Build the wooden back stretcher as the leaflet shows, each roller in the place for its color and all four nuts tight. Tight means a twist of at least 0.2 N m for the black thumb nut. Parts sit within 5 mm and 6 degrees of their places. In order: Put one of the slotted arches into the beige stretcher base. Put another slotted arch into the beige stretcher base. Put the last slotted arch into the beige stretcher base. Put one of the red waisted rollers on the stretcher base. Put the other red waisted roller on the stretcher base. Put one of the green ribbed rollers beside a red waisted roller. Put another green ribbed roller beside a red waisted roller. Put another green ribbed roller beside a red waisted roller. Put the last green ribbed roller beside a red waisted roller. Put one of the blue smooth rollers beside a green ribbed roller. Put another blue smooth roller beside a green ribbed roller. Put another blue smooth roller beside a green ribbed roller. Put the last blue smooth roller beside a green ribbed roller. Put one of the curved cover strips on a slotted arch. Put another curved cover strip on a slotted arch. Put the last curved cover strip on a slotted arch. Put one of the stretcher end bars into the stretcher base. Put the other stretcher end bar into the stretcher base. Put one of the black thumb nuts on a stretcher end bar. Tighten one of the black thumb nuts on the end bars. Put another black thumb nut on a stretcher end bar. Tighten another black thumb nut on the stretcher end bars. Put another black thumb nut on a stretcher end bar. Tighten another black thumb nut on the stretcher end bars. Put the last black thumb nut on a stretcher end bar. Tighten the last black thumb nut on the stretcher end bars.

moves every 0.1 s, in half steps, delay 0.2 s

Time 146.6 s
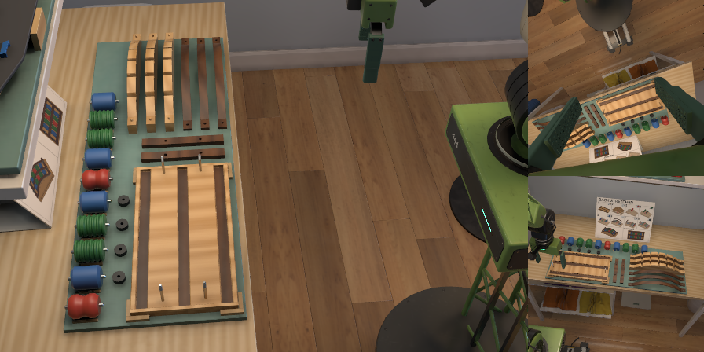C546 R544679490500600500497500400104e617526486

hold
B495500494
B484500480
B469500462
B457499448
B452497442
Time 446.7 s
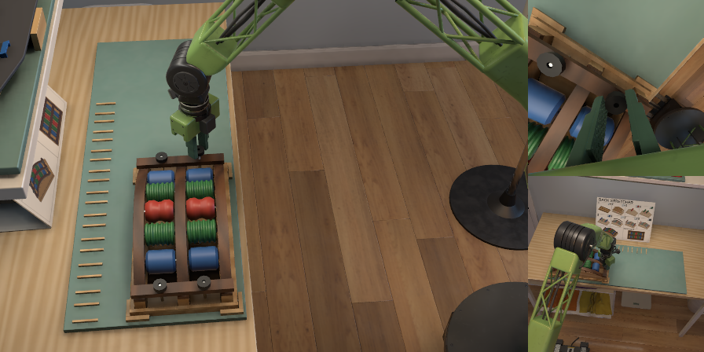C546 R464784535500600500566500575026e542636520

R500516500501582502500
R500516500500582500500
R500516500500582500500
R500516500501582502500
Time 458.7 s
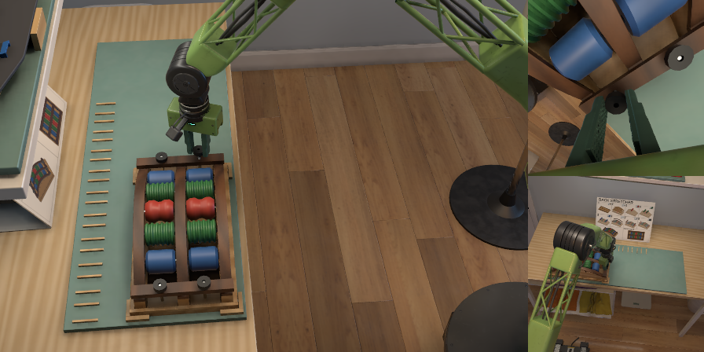C546 R464784534501600501406500533026e542636519

R500518500500582500500
R500518500500582500500
R499518498500582500500
R500518500501582502500
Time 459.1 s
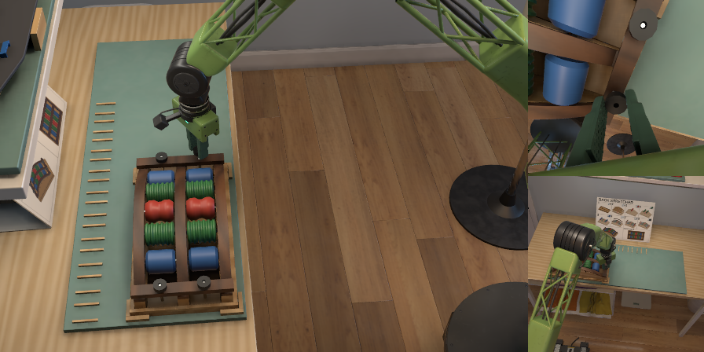C546 R464784534501600501449500586025e542636519

R500518500501576502500
R500518500500546500500
R500518500500516500500
hold
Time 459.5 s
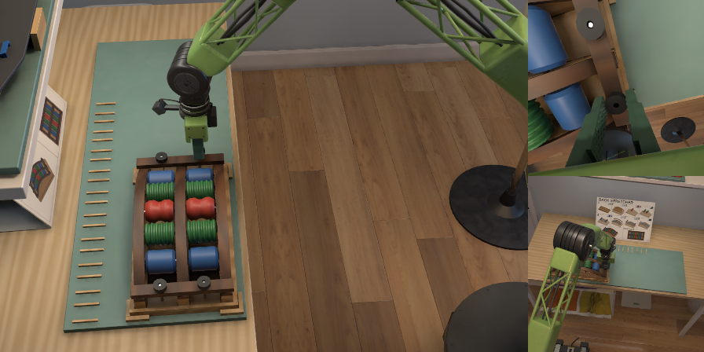C546 R464784534500600501497499600025e542636519

hold
R500506500500490497500
R500496500500474497500
R500492500500452500500
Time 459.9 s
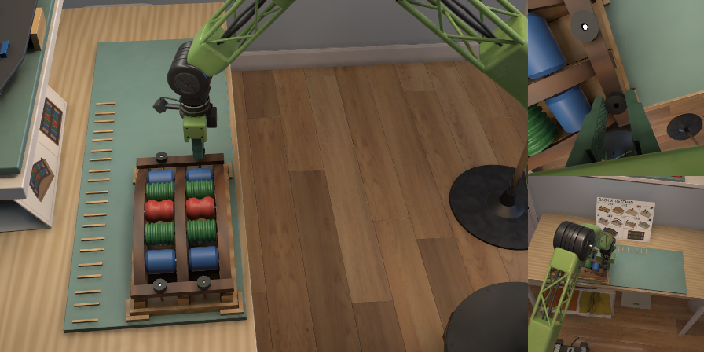C546 R464784534501600501495499600026e542636519

R500494500498432501500
R498498501500424500500
R498500501500422500500
R499498498500422500500
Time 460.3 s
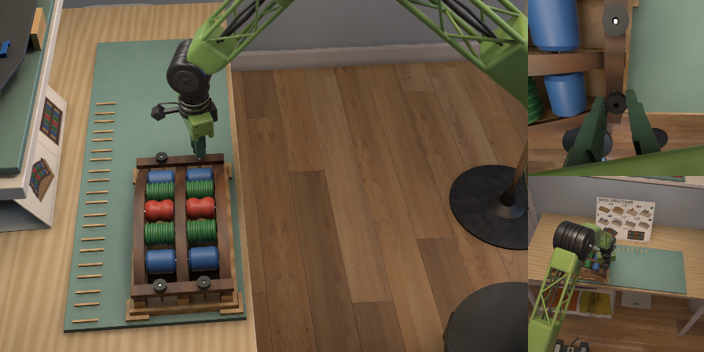C546 R464783535500600501450499587026e542636519

R500498500500422500500
R502500499500422500500
R500500500500422500500
R500500500499422498500
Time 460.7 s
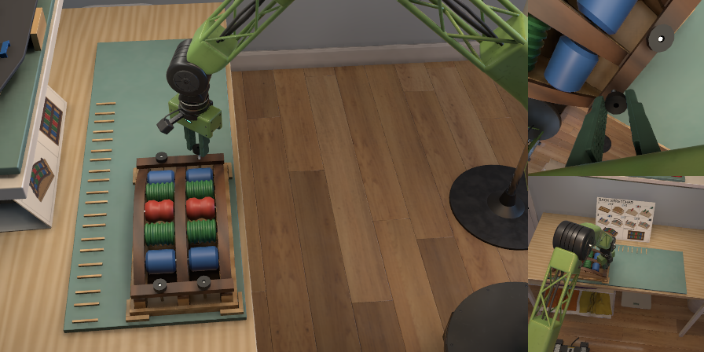C546 R464782534500600501413499549026e543635519

R500500500499422498500
R500500500500420500500
R500498500500420500500
R500498500500422500500
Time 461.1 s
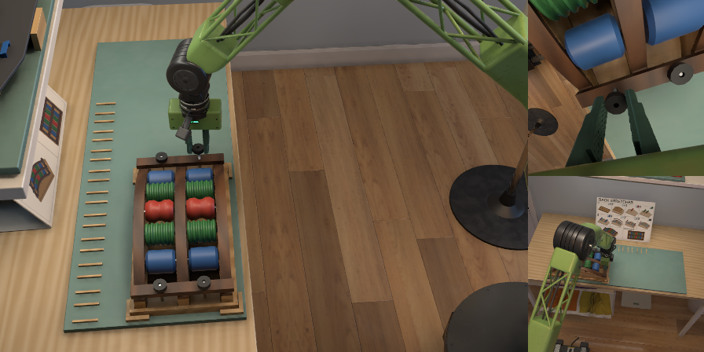C546 R464782534500600500400500491026e543635519

R500500500500422500500
R502500499499422498500
R500500500499422498500
R500500500500422500500
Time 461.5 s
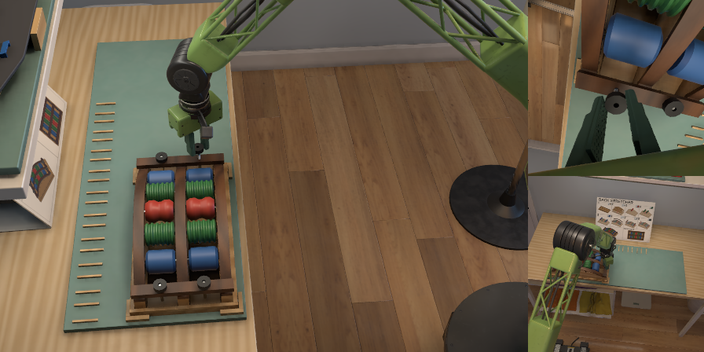C546 R464782534500600500424500435026e543635519

R499500498500422500500
R499498498500422500500
R500500500500422500500
R500498500500422500500
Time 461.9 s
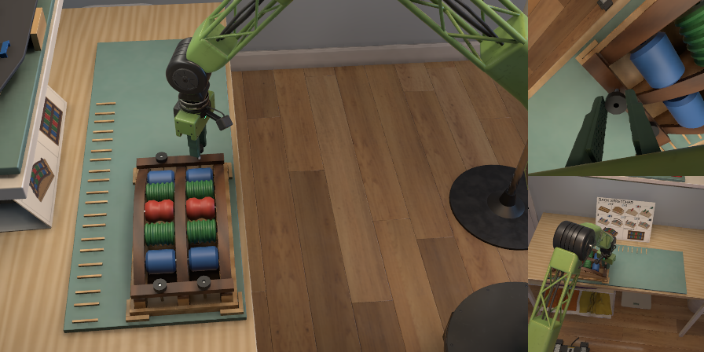C546 R464782534500600500474500403026e543635519

R500498500500422500500
R500500500500422500500
R500500500500420500500
R500500500500420500500
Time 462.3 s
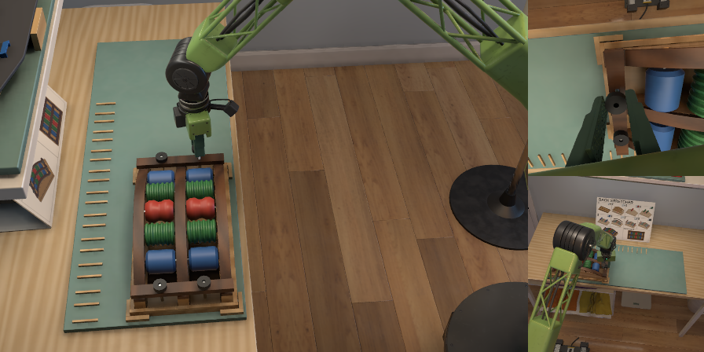C546 R464782534500600500541500409026e543635519

R500498500500422500500
R500498500500422500500
R500500500500422500500
R500500500500422500500
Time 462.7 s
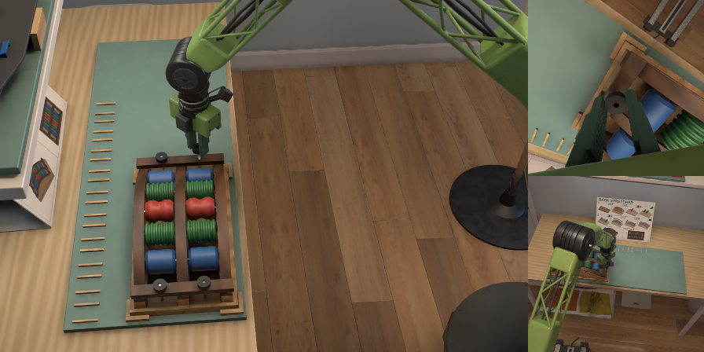C546 R464781534500600500586500449026e543635519

R500500500500422500500
R500498500500422500500
R500498500500422500500
R500500500500422500500
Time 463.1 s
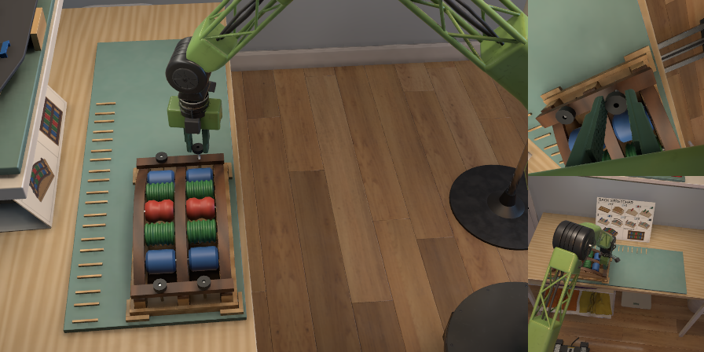C546 R464781534500600500600500507026e543635519

R499500498500422500500
R499500498500422500500
R500500500500422500500
R500500500500420500500
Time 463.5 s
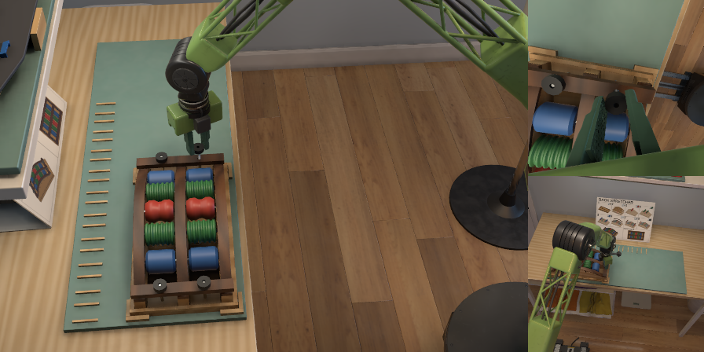C546 R464781534500600500582500557026e543635519

R499500498500426500500
R500500497500456500500
hold
R500500500500498500500
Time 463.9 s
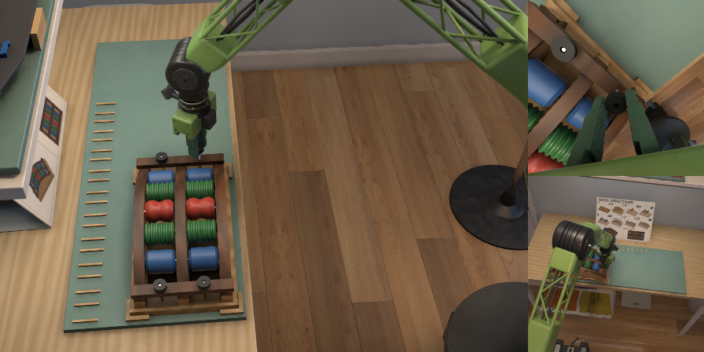C546 R464781534500600501540499592026e543635519

hold
hold
hold
R501508502
R501514502
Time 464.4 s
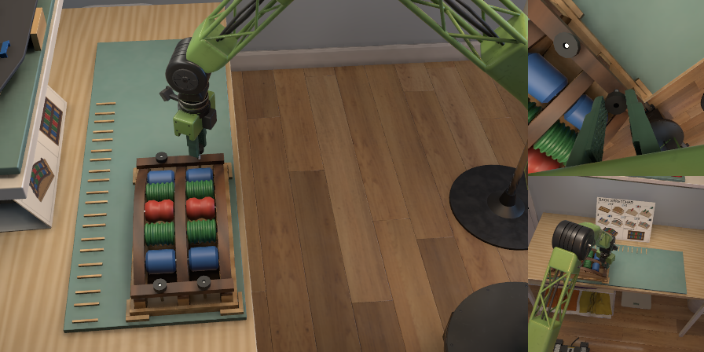C546 R464781534500600501538499593026e543635519

R500516503
R500514500
R500514500
R500516500500506500500
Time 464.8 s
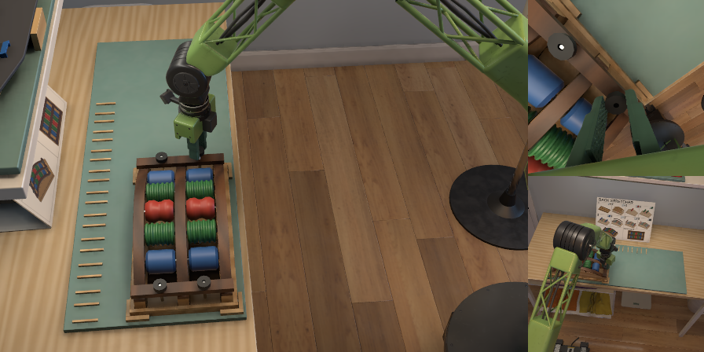C546 R464784534500600501538499593026e542636519

R500510500498534501500
R500504500498564501500
R500504500500578500500
R500504500500580500500
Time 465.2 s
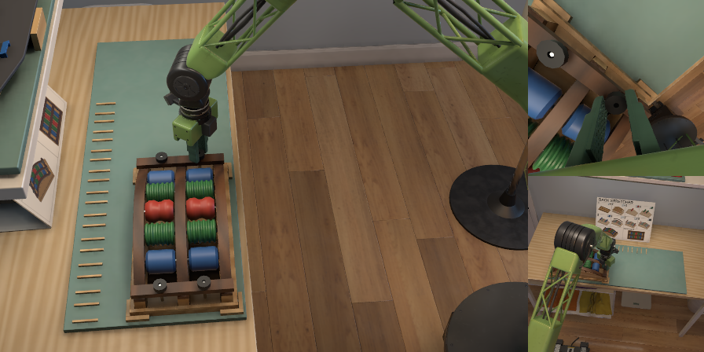C546 R464786534500600500560500580026e541637519

R500504500500580500500
R500504500500580500500
R500504500500582500500
R500504500500582500500
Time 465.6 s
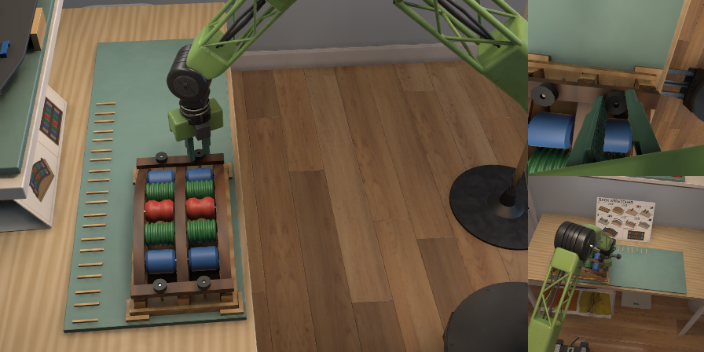C546 R464786534500600500593500538026e541637519

R500504500500580500500
R500504500500580500500
R500504500500580500500
R497504500500582500500
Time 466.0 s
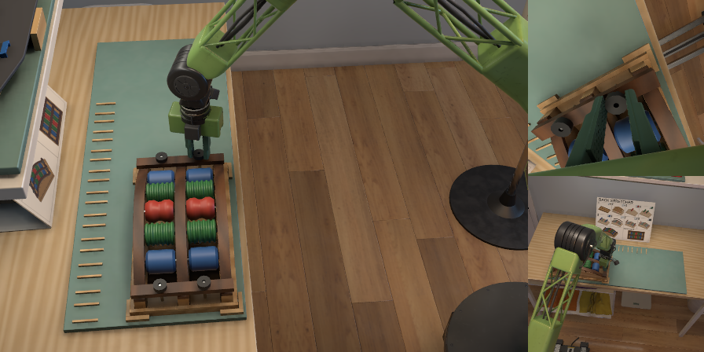C546 R465786534500600500595500469026e541637520

R497504500500582500500
R497504500500580500500
R498504501500580500500
R498504501500582500500
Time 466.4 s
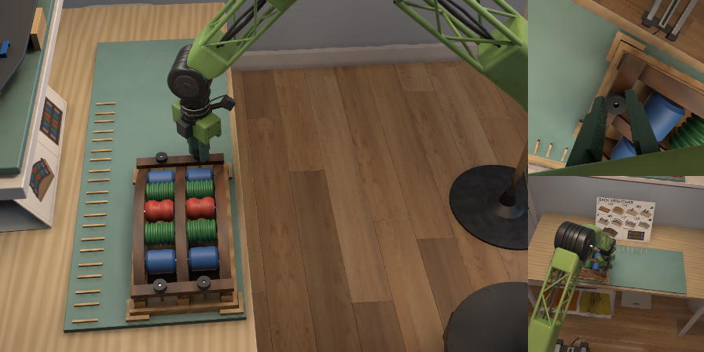C546 R465786534500600500566500425026e541637520

R497504500500582500500
R497504500500580500500
R497504500500580500500
R498504501500580500500
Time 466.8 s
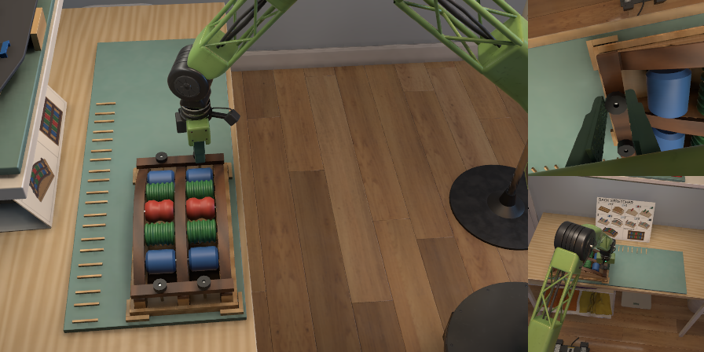C546 R465786534500600500502500400026e541637520

R498504501500580500500
R498504501500582500500
R498504501500582500500
R498504501500580500500
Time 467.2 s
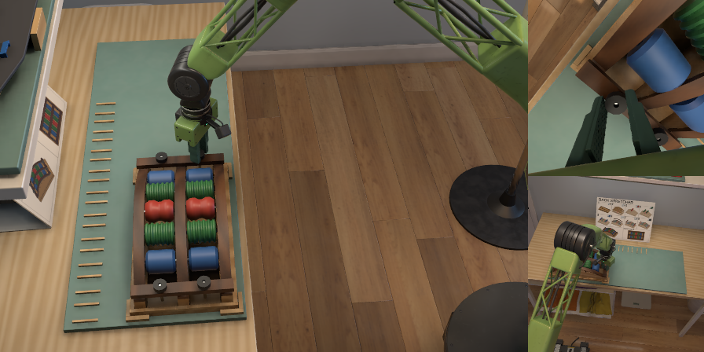C546 R465786534500600500443500418026e541637519

R498504501500580500500
R498504501500582500500
R498504501500582500500
R498504501500580500500
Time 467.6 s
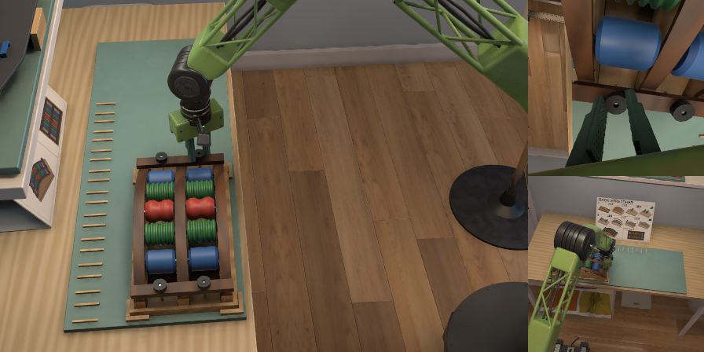C546 R465786533500600500409500459026e541637519

R498504501500580500500
R498504501500580500500
R498504501500580500500
R498504501500582500500
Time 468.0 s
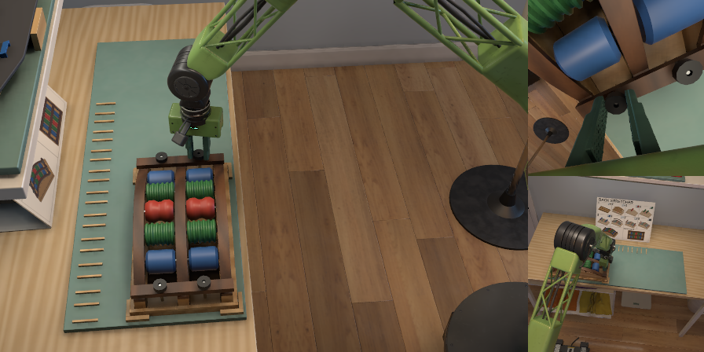C546 R464786533500600500402500519026e541637519

R500504503500582500500
R500504503500580500500
R498504501500580500500
R498504501500582500500
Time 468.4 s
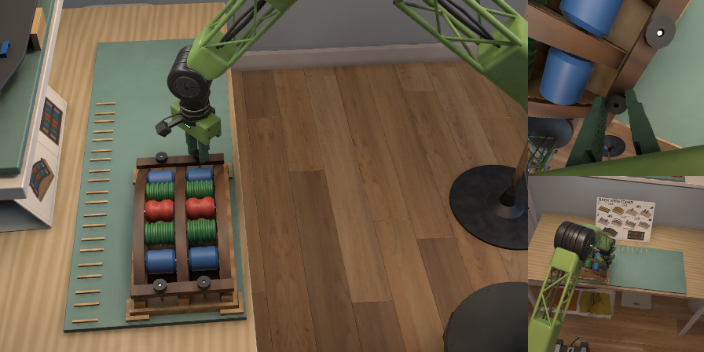C546 R464786534500600500437500578026e541637519

R498504501500582500500
R500504503500574500500
R498504501500546500500
R500504500
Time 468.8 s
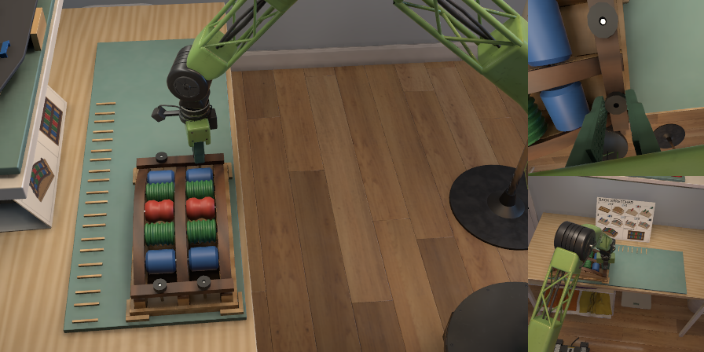C546 R464786534500600500492500600026e541638519

hold
hold
R500502500499496498510
R501502502499486498507
R501500502500460500500
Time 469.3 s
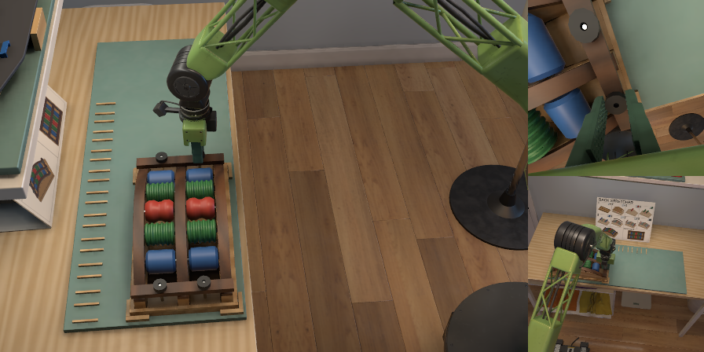C546 R464786534500600500499500600026e541638519

R500498500500434500500
R499500498500422500500
R500502500500420500500
R500500500500420500500
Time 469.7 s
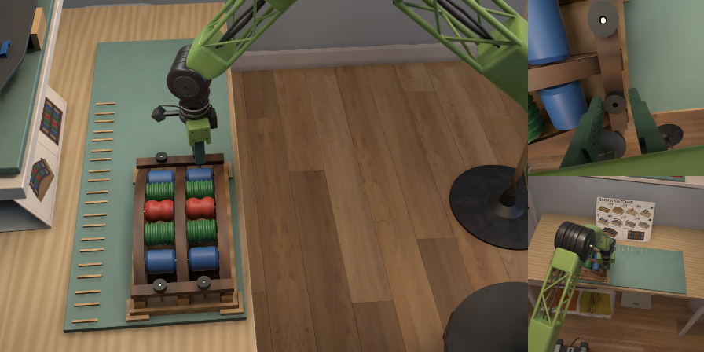C546 R464786534500600500470500595033e541638519

R500500500498420501500
R500500500498422501500
R500500500500422500500
R500500500500420500500
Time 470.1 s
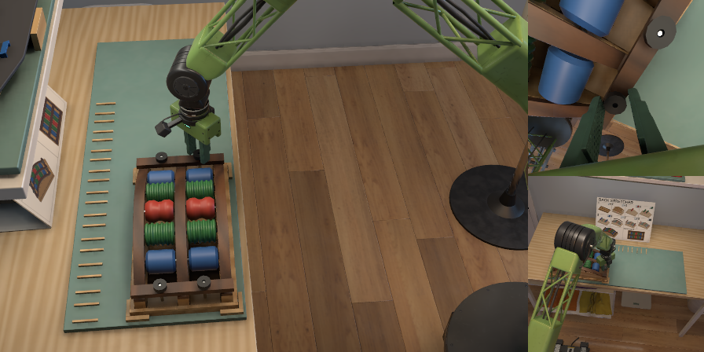C546 R464786534500600500420500560033e541638520

R500500500500420500500
R500500500500422500500
R500500500500422500500
R500500500500420500500
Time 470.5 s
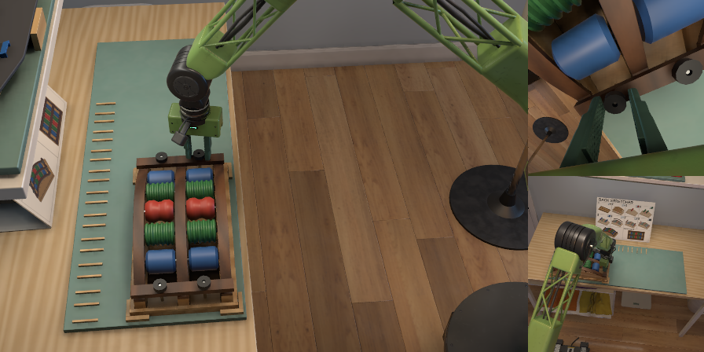C546 R464786534500600500400500503033e541638520

R500500500500420500500
R500500500500420500500
R500500500500420500500
R500500500500422500500
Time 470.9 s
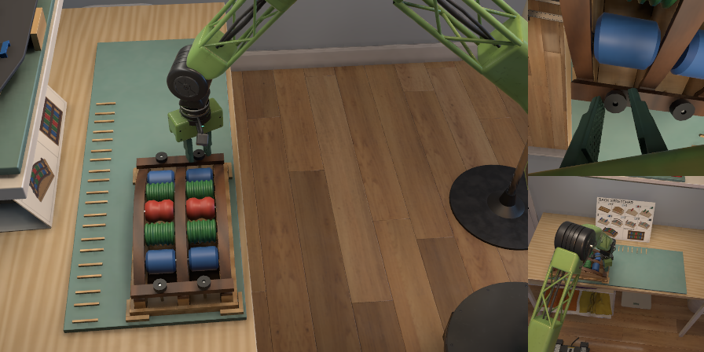C546 R464786534500600500416500445033e541638519

R500500500500422500500
R500500500500420500500
R500500500500420500500
R500502500500420500500
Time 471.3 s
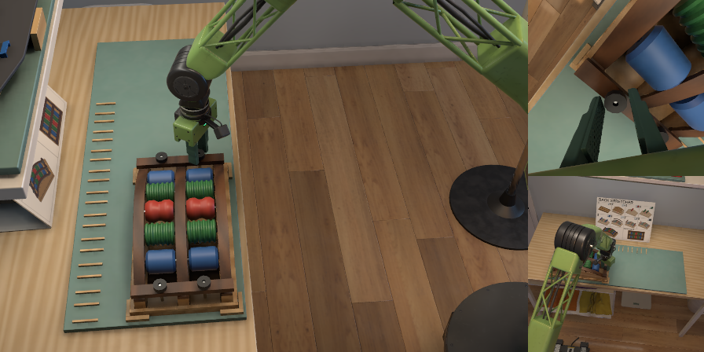C546 R464786534500600500463500407033e541638520

R500500500500422500500
R500500500500422500500
R500500500500420500500
R500500500500420500500
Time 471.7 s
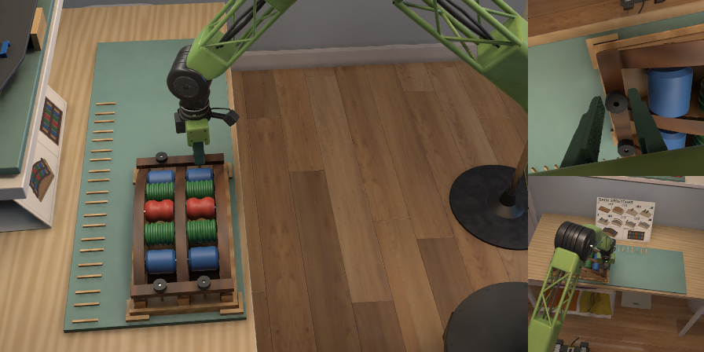C546 R464786534500600500531500405033e541638520

R500500500500420500500
R500500500500422500500
R500500500500422500500
R500500500500420500500
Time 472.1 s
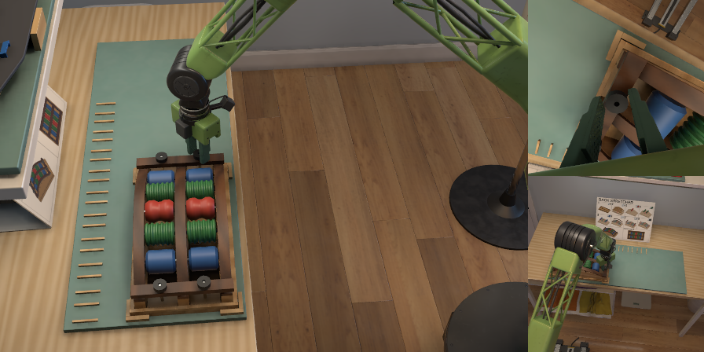C546 R464786534500600500581500441033e541638520

R500500500500420500500
R500500500500420500500
R500500500500422500500
R500500500500422500500
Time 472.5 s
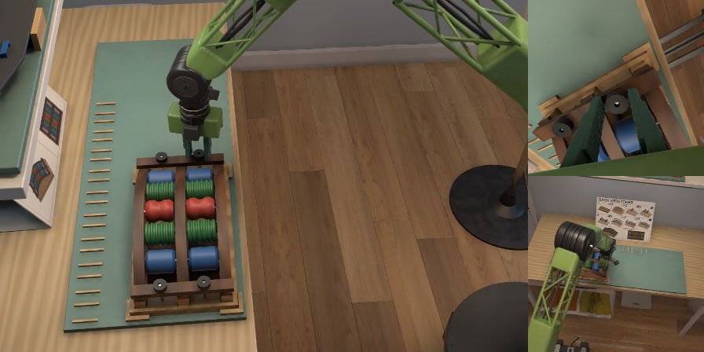C546 R464786534500600500600500498033e541638520

R500500500500420500500
R500500500500420500500
R500500500500420500500
R500500500500422500500
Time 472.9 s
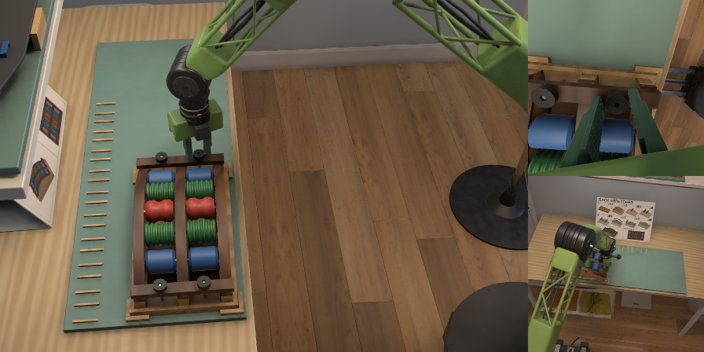C546 R464786534500600500587500550033e541638519

R500500500500428500500
R500500500500454500500
hold
hold
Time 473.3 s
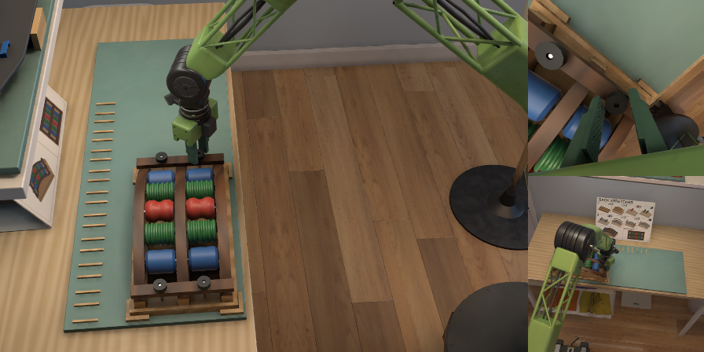C546 R464786534500600500540500592033e541638519

hold
R500500500500504500484
R500500500500512500500
R500500500500538500500
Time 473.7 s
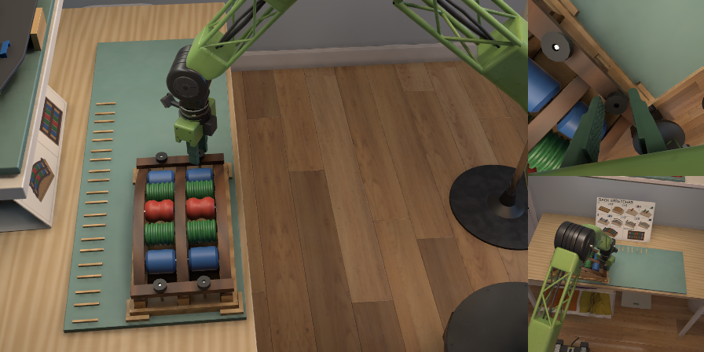C546 R464786534500600500538500593033e541638519

R500500500500566500500
R500500500500578500500
R500500500500580500492
R500500500500580500500
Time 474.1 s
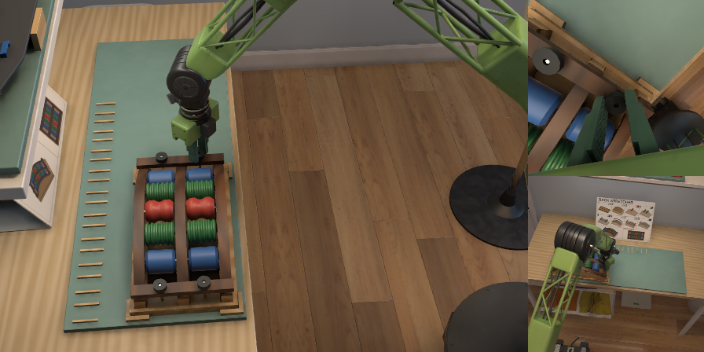C546 R464786534500600500568500573024e541638520

R500500500500580500500
R499500498500580500500
R499500498500580500500
R499500498500580500500
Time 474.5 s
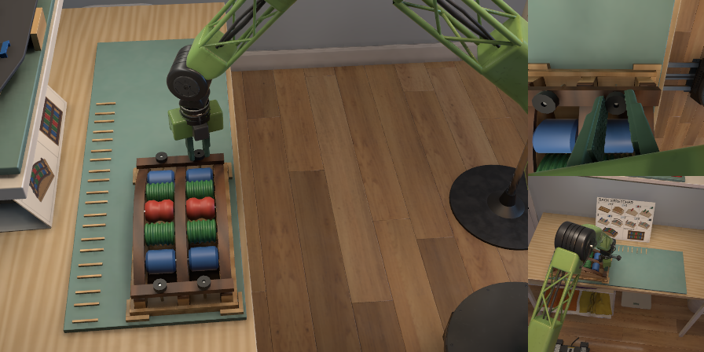C546 R464786534500600500596500527024e541638520

R499500498500580500500
R499500498500578500500
R497500500500578500500
R497500500500580500500
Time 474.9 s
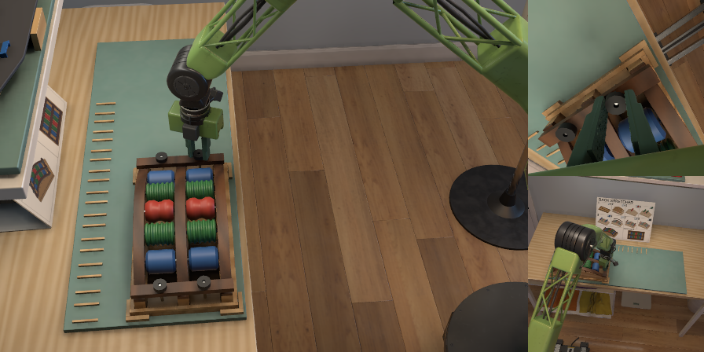C546 R465786534500600500594499466024e541638520

R497500500500580500500
R497500500501580502500
R497500500501580502500
R497500500500580500500
